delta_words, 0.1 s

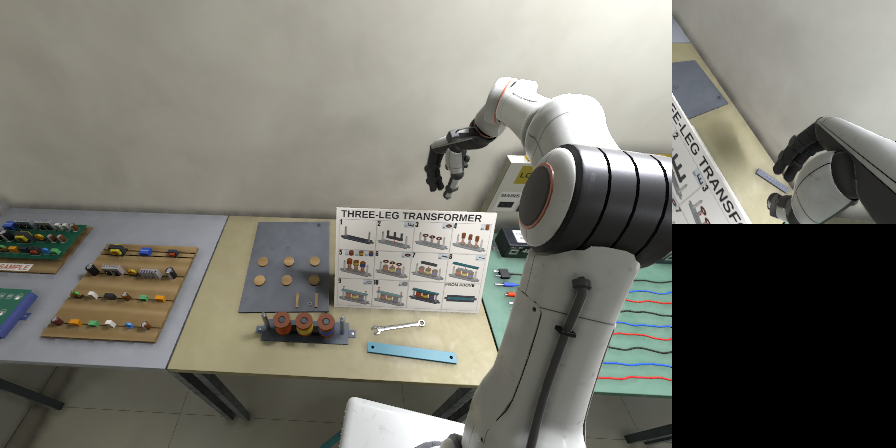R 299 555 657, 6 98 -19, -32 20 93, 28, tips 21 42 176, 33 91 178, 9 91 178, -14 57 94, -31 55 85. Base. Camera 859, 0 73 68, 100 0 0

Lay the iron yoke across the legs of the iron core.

R right 4 down 39 away 37 tipaway 1t500500500i500500500m500500500r500500500l500500500 B500500500
